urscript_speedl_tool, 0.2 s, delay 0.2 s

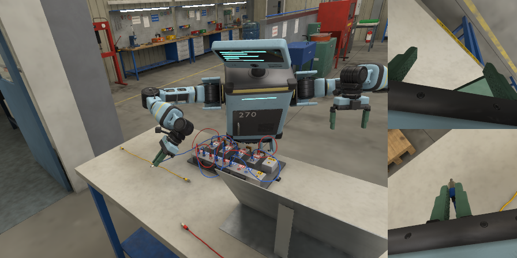R -229 582 847, -68 69 -26, -36 -1 93, 11. L 604 477 852, -2 98 -20, 99 0 -11, 110. Base. Camera 686, -4 45 89, 100 10 0

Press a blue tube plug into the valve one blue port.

speedl(in_tool([0.013, -0.073, -0.203, 0.13, -0.60, -0.16]), a=5) # right
rq_move(255) # right
speedl(in_tool([0.000, 0.000, 0.000, 0.00, 0.00, 0.00]), a=5) # left
rq_move(0) # left
set_base([0.000, 0.000, 0.00])
